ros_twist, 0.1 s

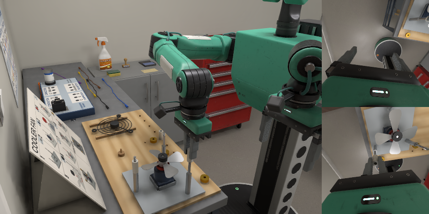R 563 169 175, -1 0 -100, 0 -100 0, 17. L 436 356 264, 0 0 -100, 0 -100 0, 110. Base. Camera 903 649 605, -41 -80 -44, -89 45 1

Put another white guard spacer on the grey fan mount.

right_twist: {linear: {x: -0.004, y: -0.001, z: -0.027}, angular: {x: 0.00, y: 0.00, z: 0.00}}
right_gripper: {position: 0.000}
left_twist: {linear: {x: 0.000, y: 0.000, z: 0.000}, angular: {x: 0.00, y: 0.00, z: 0.00}}
left_gripper: {position: 0.110}
cmd_vel: {linear: {x: 0.000, y: 0.000}, angular: {z: 0.00}}
